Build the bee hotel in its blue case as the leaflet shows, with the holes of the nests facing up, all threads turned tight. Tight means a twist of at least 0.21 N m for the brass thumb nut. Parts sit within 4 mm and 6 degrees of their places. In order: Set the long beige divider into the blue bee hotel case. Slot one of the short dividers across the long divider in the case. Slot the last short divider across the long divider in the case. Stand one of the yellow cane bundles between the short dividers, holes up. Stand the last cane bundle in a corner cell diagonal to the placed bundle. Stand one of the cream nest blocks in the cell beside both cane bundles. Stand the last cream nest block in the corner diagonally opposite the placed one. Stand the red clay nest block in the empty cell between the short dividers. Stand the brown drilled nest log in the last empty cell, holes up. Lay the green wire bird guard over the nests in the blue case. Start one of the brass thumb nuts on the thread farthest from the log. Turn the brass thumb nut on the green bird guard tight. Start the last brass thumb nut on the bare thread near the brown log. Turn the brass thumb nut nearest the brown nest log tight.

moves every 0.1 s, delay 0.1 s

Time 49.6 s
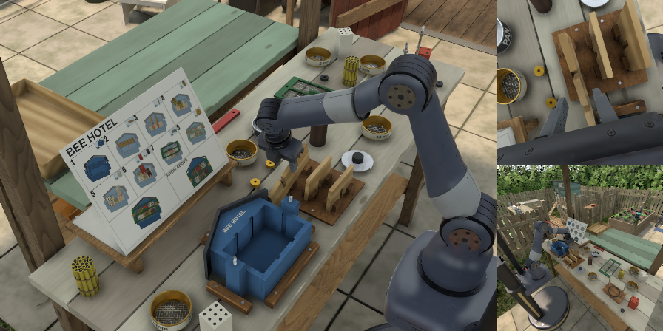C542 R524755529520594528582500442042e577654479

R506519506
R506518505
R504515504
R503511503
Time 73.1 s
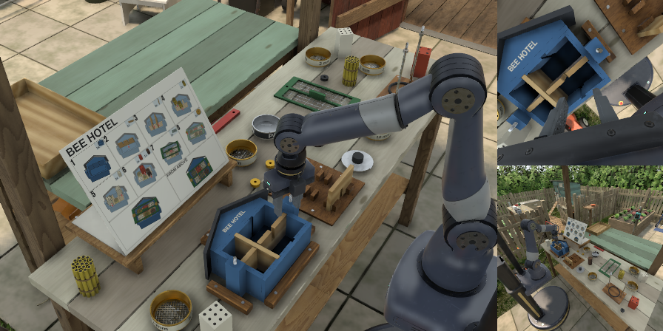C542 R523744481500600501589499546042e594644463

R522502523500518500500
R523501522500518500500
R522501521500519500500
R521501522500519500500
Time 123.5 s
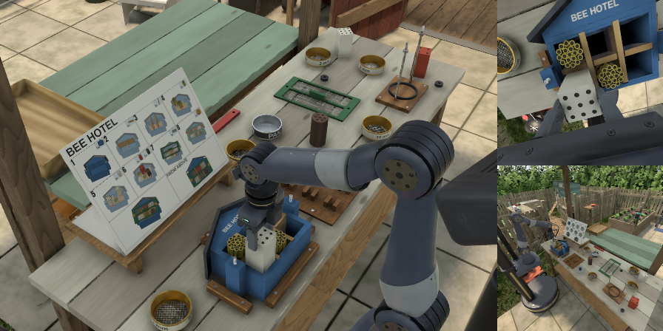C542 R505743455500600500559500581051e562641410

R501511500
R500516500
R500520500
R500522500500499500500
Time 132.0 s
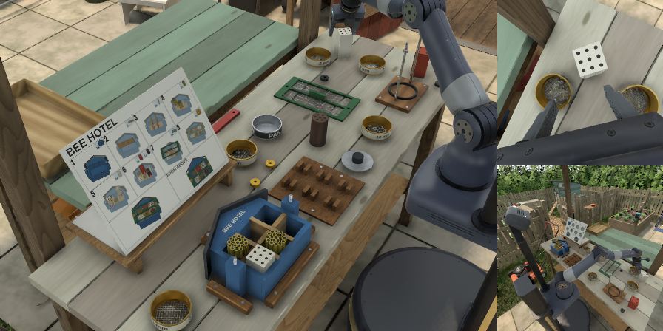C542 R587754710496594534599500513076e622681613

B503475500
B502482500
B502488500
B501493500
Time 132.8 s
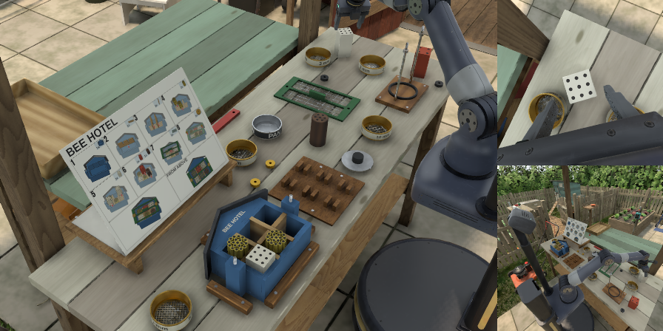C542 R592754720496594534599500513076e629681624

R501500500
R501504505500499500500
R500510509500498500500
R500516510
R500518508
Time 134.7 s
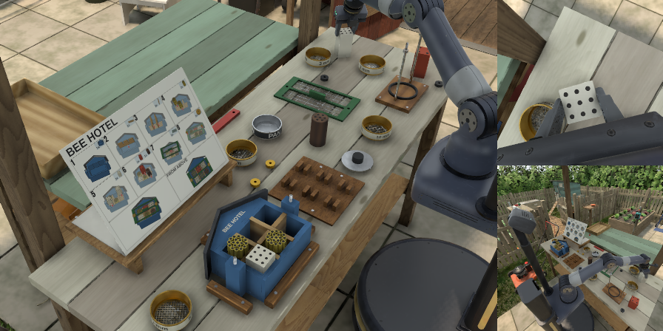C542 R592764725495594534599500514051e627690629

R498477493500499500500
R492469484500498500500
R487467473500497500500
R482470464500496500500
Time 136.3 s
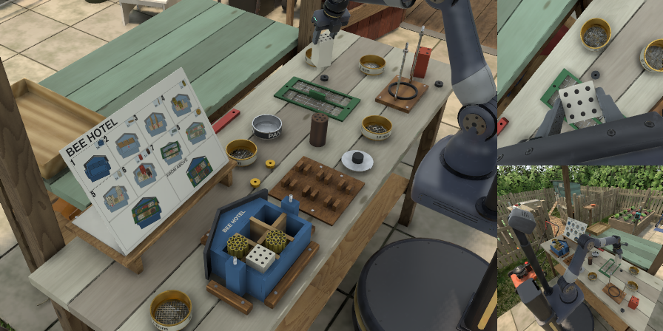C542 R560736663488594533593500536051e626653588

R480496451500494500500
R481497451500494500500
R481498450500494500500
R482498450499494500500
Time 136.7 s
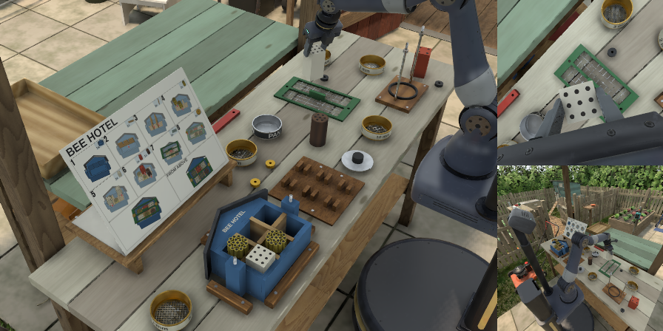C542 R551735641485594531590500544051e625650578

R482498450499495500500
R483500451500495500500
R483500450500494501500
R484499450499494501500
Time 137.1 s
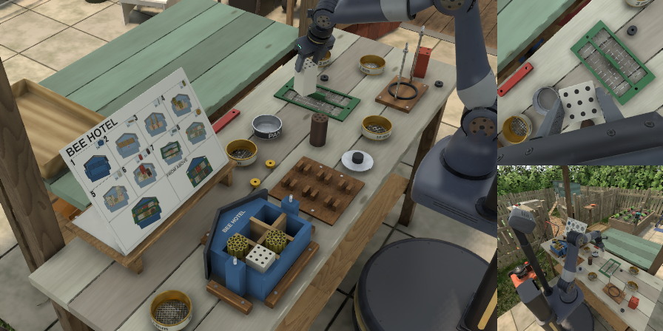C542 R542735619483594530586499551051e625648570

R484499450499494500500
R484500450500494500500
R485500450500495500500
R485499450500495500500
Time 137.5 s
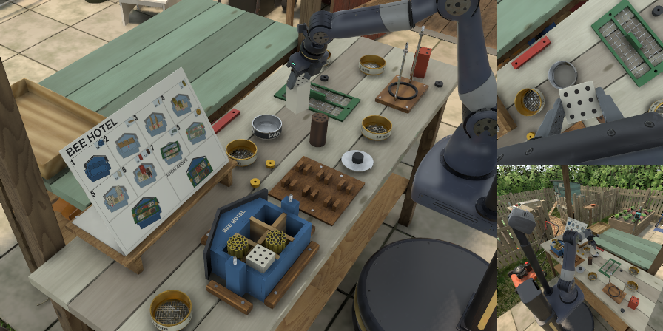C542 R534735597480594528581500559051e623648563

R485498449499494500500
R486497449499494500500
R487496450500495500500
R486496450500495500500
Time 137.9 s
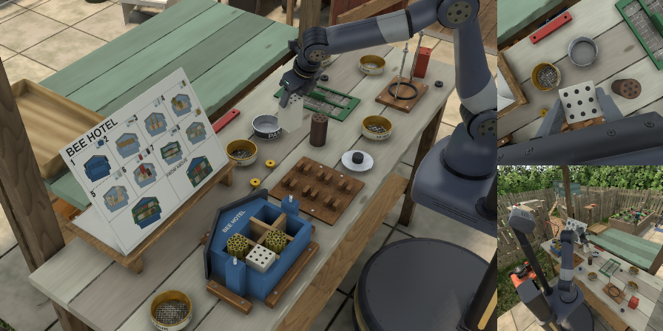C542 R527734574478594526576500565051e620649556

R486495450499494500500
R487494449499494501500
R488494450500495501500
R488493450500495500500
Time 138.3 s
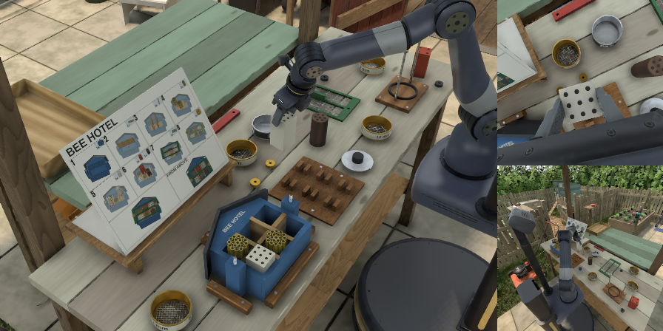C542 R521733551476594524570500571051e615651548

R487493449500495500500
R488494449500496500500
R490495449499496501500
R491495448499495501500
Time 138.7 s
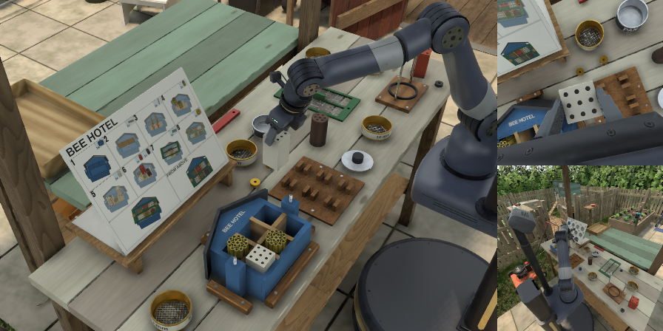C542 R515730529475594523565499576051e609657539

R492496449500495500500
R494501451500496500500
R497505453500497500500
R500510462
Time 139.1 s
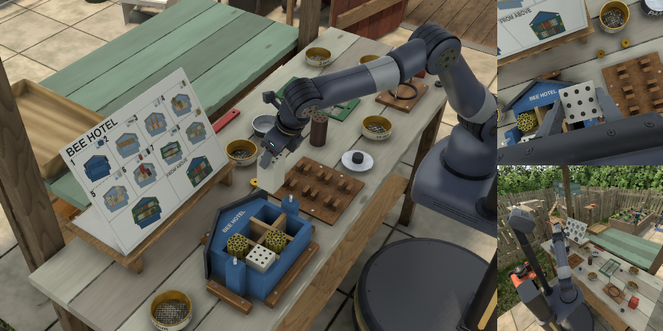C542 R511730506473594521560499580051e604664528

R502514472499499501500
R503516483
R503514492
R501509498
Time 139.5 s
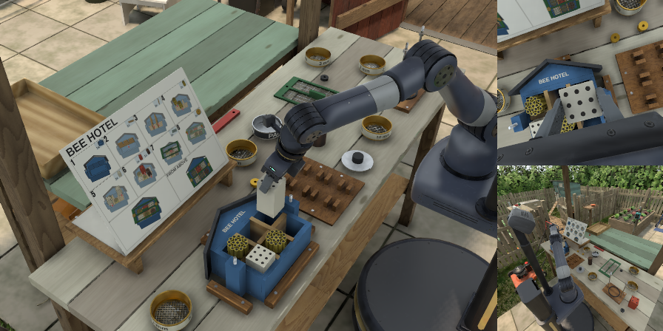C542 R511736492472594520558500581051e601670521

hold
hold
hold
hold
hold
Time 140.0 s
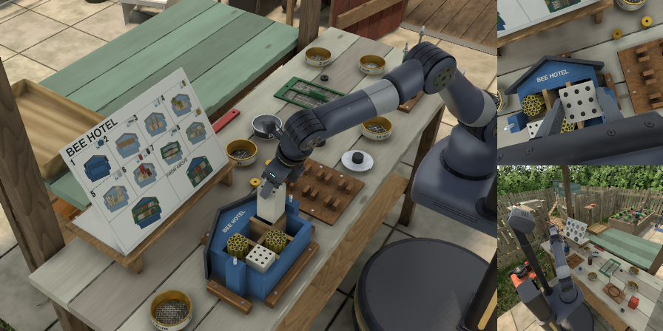C542 R511738492472594520558500581051e601670521

R502498502
hold
hold
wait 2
R499499501
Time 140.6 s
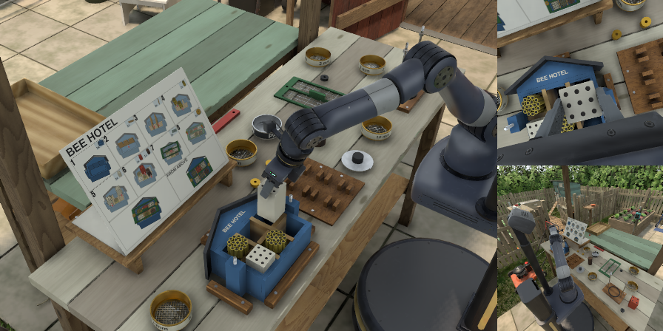C542 R511738492472594520558500581051e601670521

R496500502
R496500503501500500500
R498501502
R500503501
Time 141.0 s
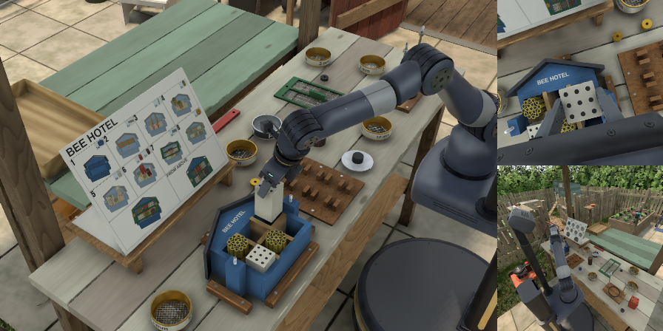C542 R509739493472594521558499581051e600671521

R500504501
R501504501
R501505500
R501505500
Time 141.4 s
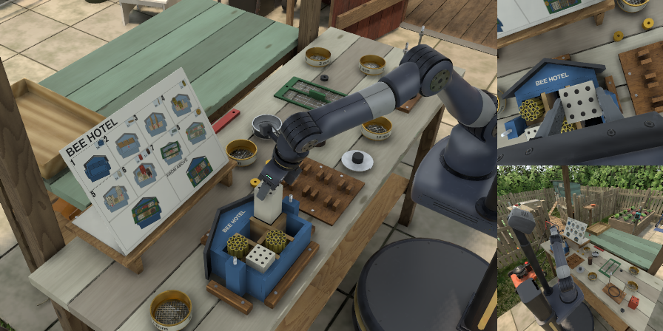C542 R509741493472594521558499581051e600672521

R501504500
hold
hold
hold
R501504501
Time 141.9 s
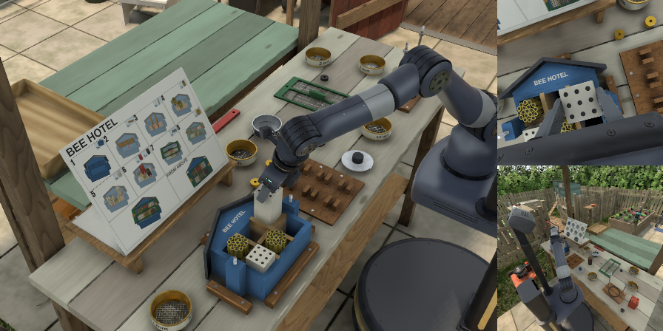C542 R509743493472594521558499581051e599673520

R501511501
R501516501500501500500
R501520501
R501522501
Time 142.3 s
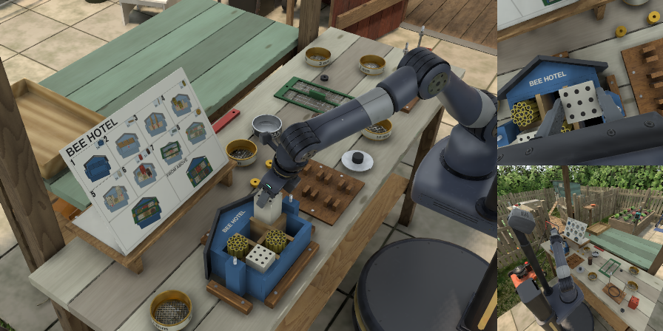C542 R509749493472594521559499581051e598673520

R501522501
R501518501500501500500
R501515501
R501512501
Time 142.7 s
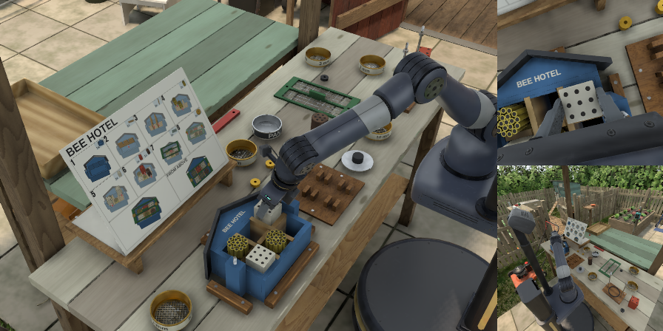C542 R509758493473594521560499580051e597676519

R501508501
R501503501
hold
R501500501500500499500
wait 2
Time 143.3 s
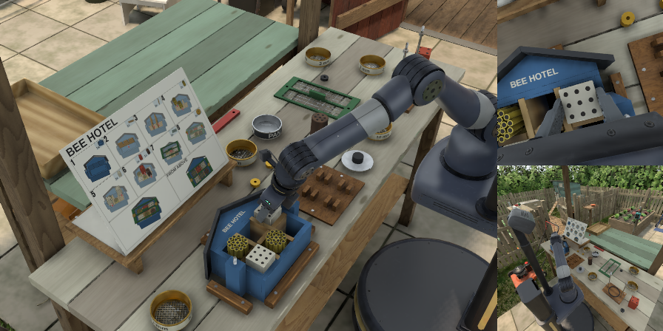C542 R509761493473594521559500580051e596677519

R501500501500500500510
R501497501500500500504
R501486501
R502476501
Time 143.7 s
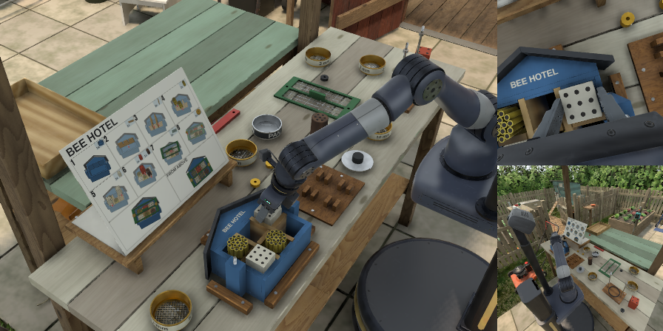C542 R509760493473594521559499580055e596677519

R505469504
R508467510
R517473522499500499500
R526483533499499499521
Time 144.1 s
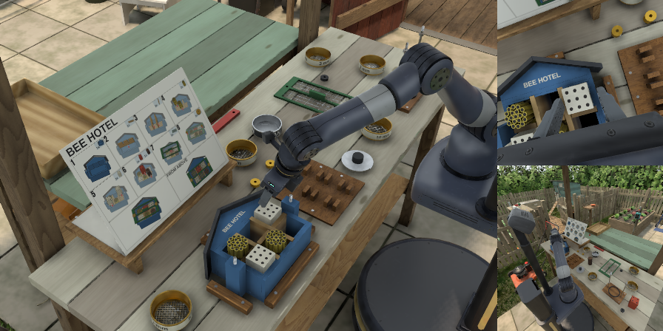C542 R511747496473594520559500581055e600671521

R531488541499499499500
R531489542499499498500
R531489543499499498500
R532490543500499498500
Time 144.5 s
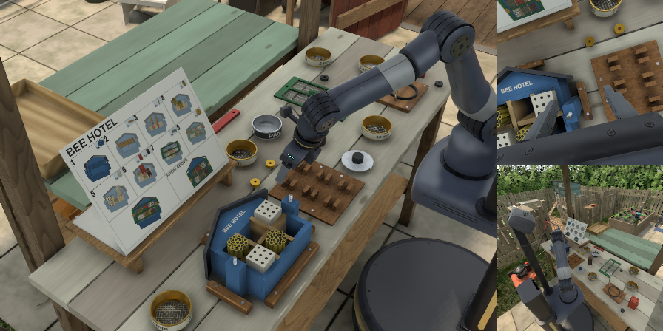C542 R524742513474595518558500582076e611657532

R532490543500498498500
R531490544499498498500
R531490544
R530490544499499499500
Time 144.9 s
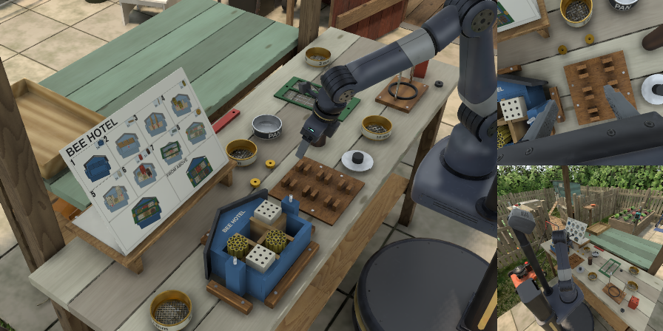C542 R538738532476596516556500583076e625647543

R531490544499499498500
R531491543499498498500
R531491543499498498500
R531491544499499498500
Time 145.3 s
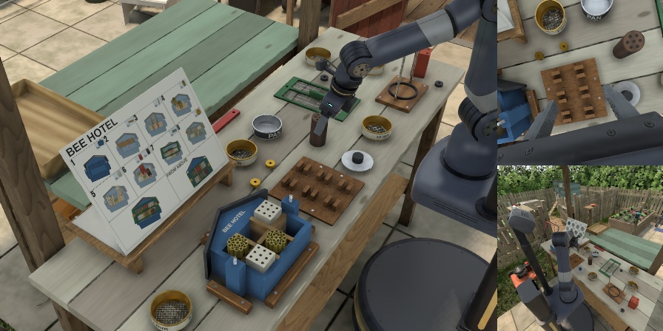C542 R552734551478596514553500585076e640642552

R531491544499499497500
R531491543
R532491543500498498500
R532491543499498498500
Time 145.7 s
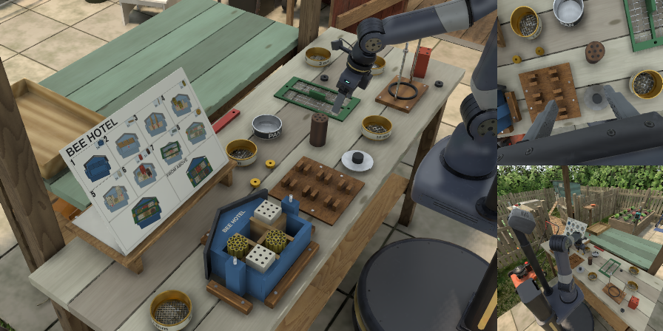C542 R565730570480597512552500585076e653639555

R532491543499498498500
R532492544500498497500
R532492543500499497500
R532492543499499498500
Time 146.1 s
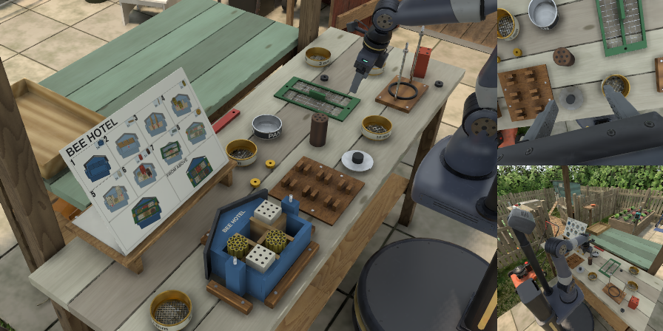C542 R579726589483598509549500587076e663639554

R532492543499498498500
R531492543500498497500
R532492543500498497500
R532492543
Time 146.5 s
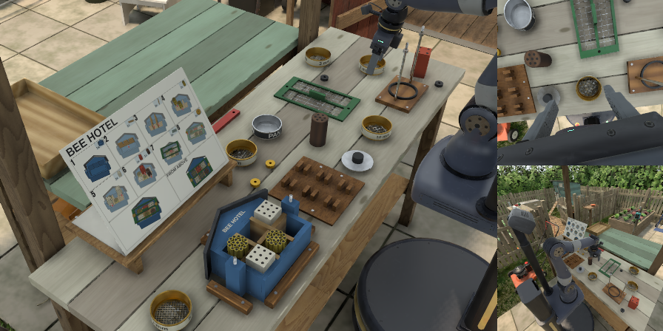C542 R594723608486599507546500589076e665639552

R532491544500499498500
R533491544499498497500
R532491544499498497500
R532491544500499497500
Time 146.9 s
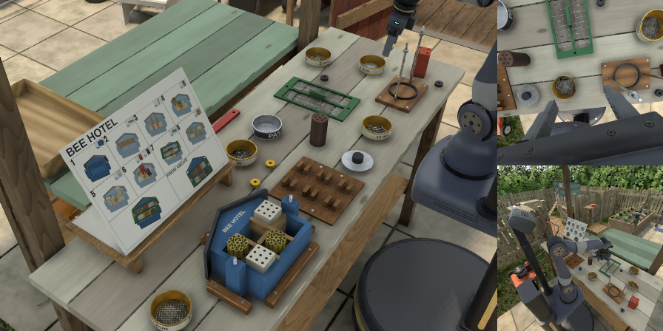C542 R608719626488599505544501590076e661639554

R532491544500499497500
R532491544500498497500
R532491544499498497500
R531491543
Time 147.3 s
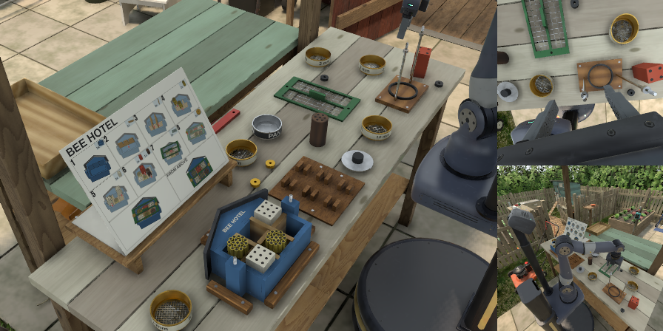C542 R622715645491600504542500591076e657640564

R531492544500499498500
R531493543500498497500
R531495542
R532497543500499498500
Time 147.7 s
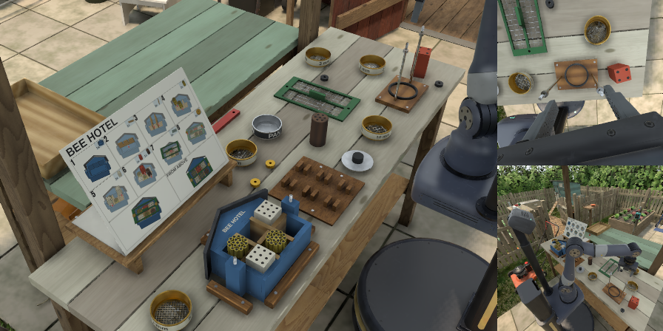C542 R636712664494600502540500592076e656642578

R533502542500499498500
R532508541500498498500
R529519536500498498500
R525531529500499498500
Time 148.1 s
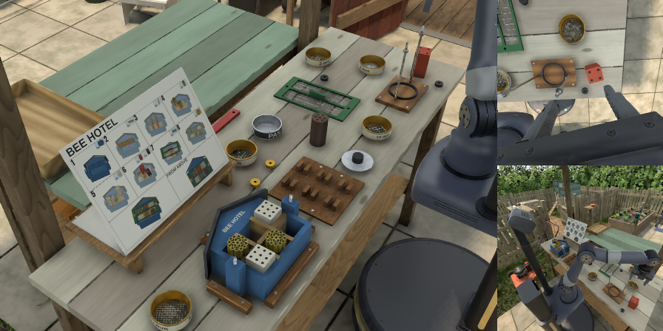C542 R651714683497600501537500593076e657649595

R518542518500499498500
R512548510500499498500
R507550504500499498500
R504547501
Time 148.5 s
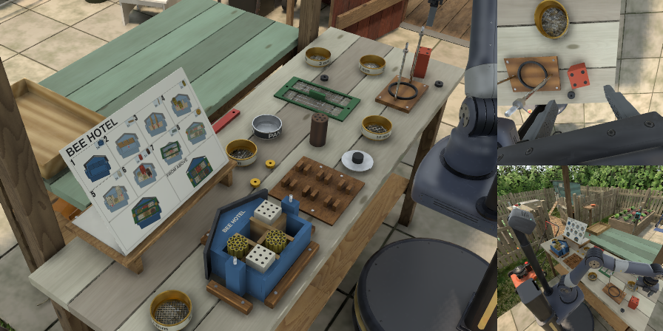C542 R658733690499600500536500593076e659655606

R502542499
R501535499500500500500
R500527499
R500519499
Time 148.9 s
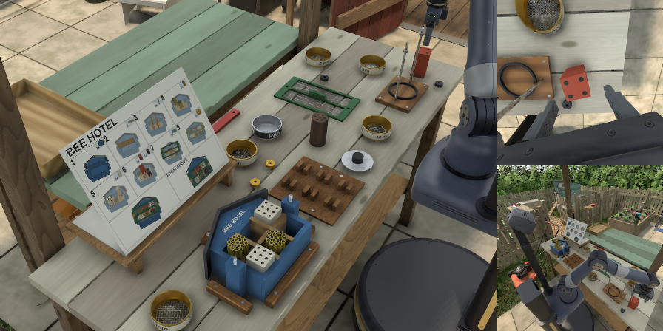C542 R659751690500600500535500594076e660659612

R500510499
hold
hold
hold
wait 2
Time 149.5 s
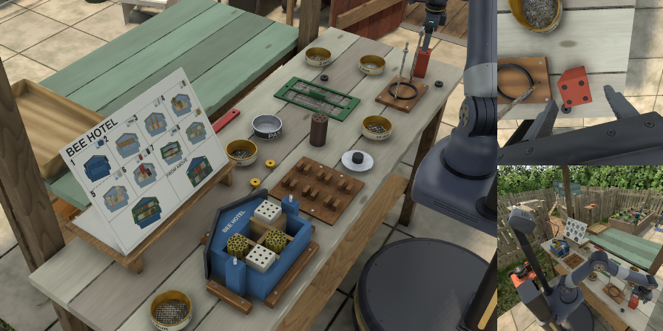C542 R659755690500600500535500594076e660660613

R499500498
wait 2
R500499499
hold
R500500499
R497503497500502500500
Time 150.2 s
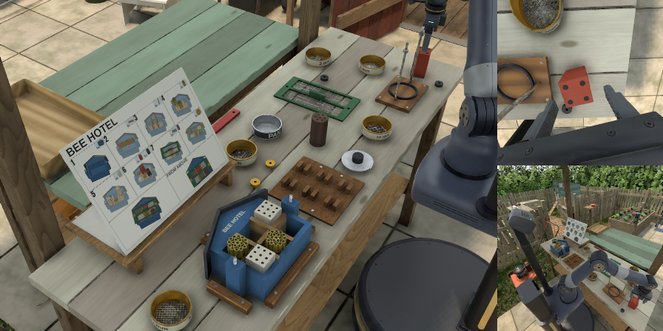C542 R659755690500600500535500594076e659660613

R495508495500504500500
R496514497500503500500
R498519499
R500518499
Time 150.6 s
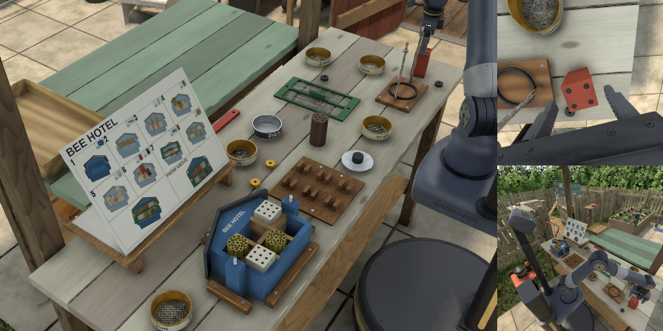C542 R657759689500600500539500592076e659660613

R500511499
R500506499
hold
hold
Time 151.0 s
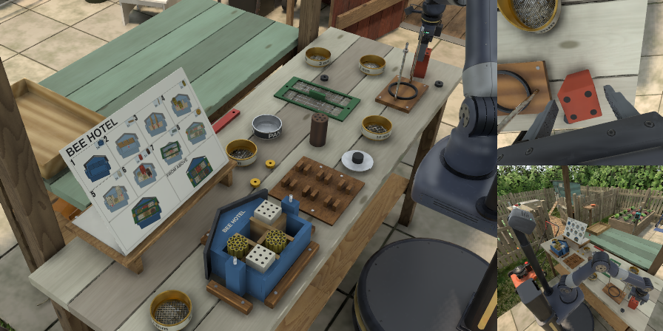C542 R657765689500600500539500592076e659662616

R500499499500500500469
hold
hold
hold
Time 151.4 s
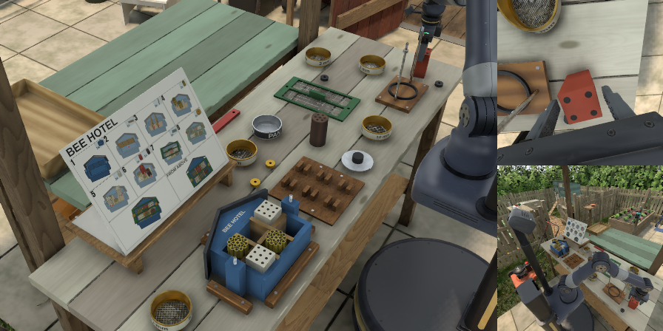C542 R657765689500600500539500592066e659662616

hold
hold
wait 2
R499488500
R495477502
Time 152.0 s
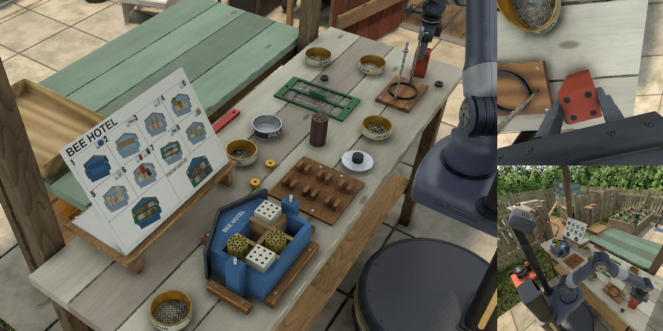C542 R657765689500600500539500592052e659662616

R486469507501501500500
R475467511
R464471510500501500500
R455479506500501500500
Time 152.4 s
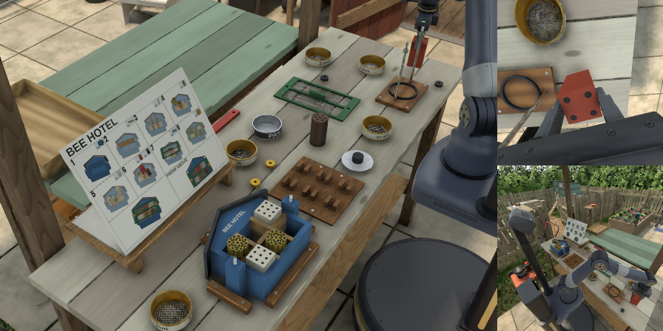C542 R651753692500600500540500592052e656661614

R451488497500501500500
R451493487500501500500
R454497478500502500500
R457498471
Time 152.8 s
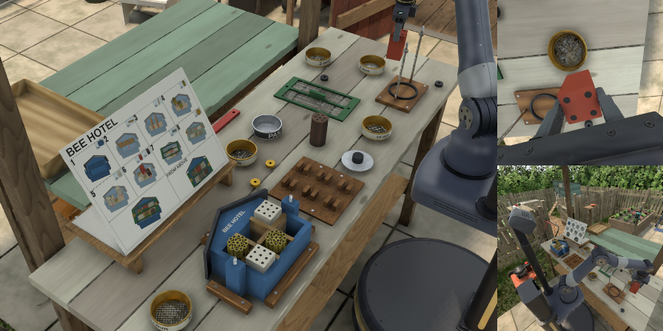C542 R630748691501600499541500591052e647661613

R463496464501501501500
R469495458500501501500
R476492454500502500500
R480491452
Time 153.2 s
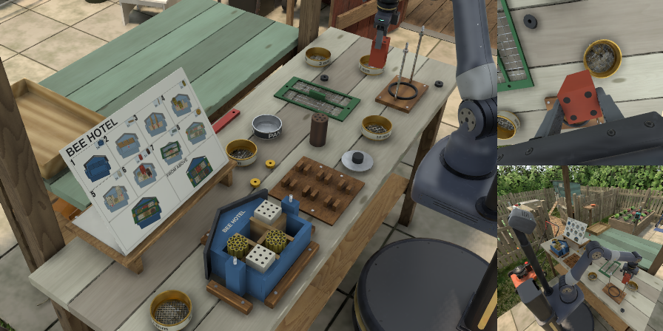C542 R613747676500600500543500590052e641655603

R485490450500501500500
R488490449499502500500
R490490448
R492491448500501500500
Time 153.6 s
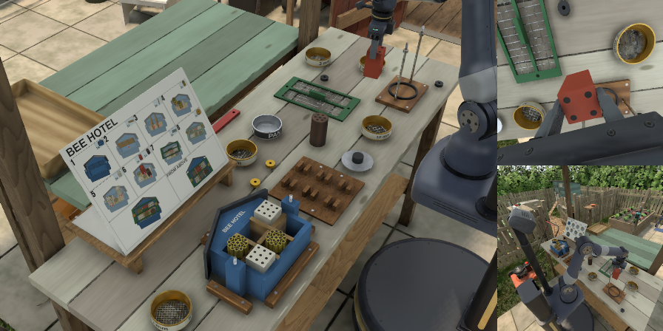C542 R605744654500600500546500589052e642647588

R493492448500501501500
R493493448
R493494451499501500500
R493495454499502500500
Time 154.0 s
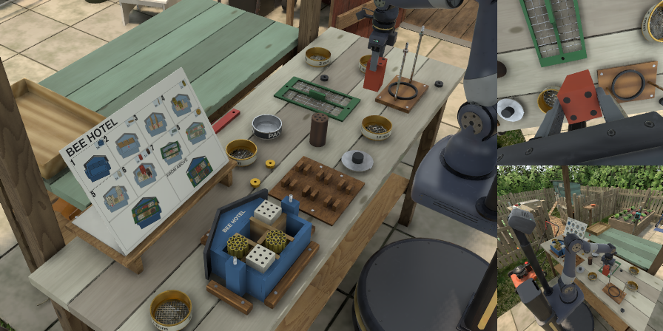C542 R601741632500600501547500588052e647642572

R493496460
R494497467
R495498475500500500500
R496498482
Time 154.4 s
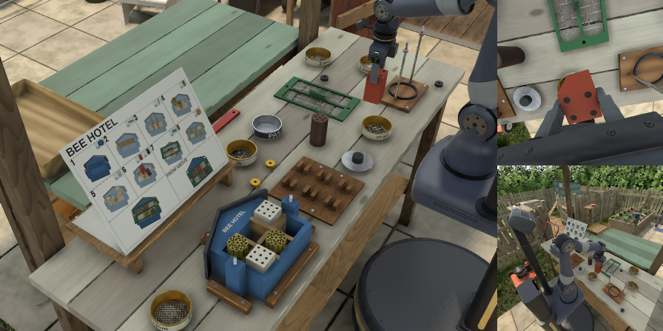C542 R598739614500600500549500587052e652640563

R498498491
hold
hold
hold
